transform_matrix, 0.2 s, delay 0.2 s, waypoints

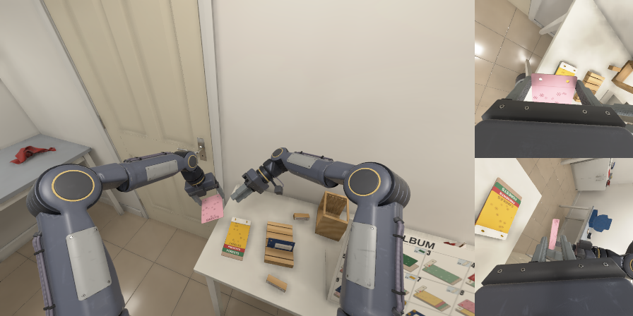R 521 3 229, -30 75 -59, -33 49 80, 26. L 562 109 174, 7 -32 -95, 11 -94 32, 89. Base. Camera 61 1 774, 79 0 -61, 0 -100 0
right matrix: -0.896 -0.330 -0.296 0.521 -0.432 0.494 0.755 0.003 -0.102 0.804 -0.586 0.229; gripper: 0.026
left matrix: 0.991 0.112 0.066 0.562 0.128 -0.940 -0.317 0.109 0.027 0.323 -0.946 0.174; gripper: 0.089
base: 0.000 0.000 0.000

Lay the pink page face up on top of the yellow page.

right matrix: -0.659 -0.694 -0.290 0.481 -0.733 0.507 0.453 -0.077 -0.167 0.511 -0.843 0.209
left matrix: 0.990 -0.143 0.006 0.542 -0.142 -0.985 -0.096 0.019 0.020 0.094 -0.995 0.114; gripper: 0.070
